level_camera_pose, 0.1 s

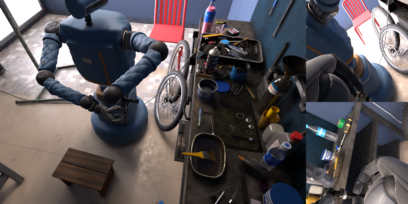R -135 791 591, 97 -3 23, 22 44 -87, 0, tips 18 36 108, 24 52 109, 6 45 63, -14 43 56. L -139 729 589, 1 100 0, 3 0 -100, 11, tips 17 -32 123, 25 -61 125, 6 -58 124, -13 -40 66. Camera 876, 0 76 65, 100 0 0
R466698398597497523522544413000t500500500i500500500m500500500r500500500 L465682397501600500503500400011t500500500i500500500m500500500r500500500

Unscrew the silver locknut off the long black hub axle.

Rt504515495i499480481 L465682397500600499548499412000t501488496i500505498m500506498r500500497
